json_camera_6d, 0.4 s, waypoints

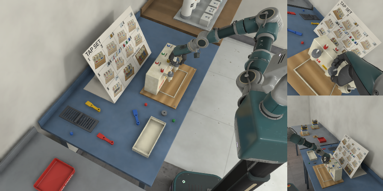R 195 -190 1481, -7 59 80, -97 -22 7, 26, tips 9 25 124, 25 65 125, 7 66 125, -10 43 56, -22 42 51. Base. Camera 2042, 7 -59 -80
{"arm": {"position": [0.195, -0.190, 1.481], "rotation": [-0.219, 0.774, -0.593, -0.973, -0.219, 0.073], "gripper": 0.026, "thumb": [0.009, 0.025, 0.124], "index": [0.025, 0.065, 0.125], "middle": [0.007, 0.066, 0.125], "ring": [-0.010, 0.043, 0.056], "little": [-0.022, 0.042, 0.051]}, "base": [0.000, 0.000, 0.000]}

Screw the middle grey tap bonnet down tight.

{"arm": {"position": [0.196, -0.189, 1.483], "rotation": [-0.120, 0.793, -0.598, -0.991, -0.136, 0.018], "gripper": 0.036, "thumb": [0.011, 0.020, 0.124], "index": [0.024, 0.073, 0.125], "middle": [0.007, 0.073, 0.125], "ring": [-0.010, 0.043, 0.058], "little": [-0.021, 0.041, 0.052]}, "base": [0.000, 0.000, 0.000]}
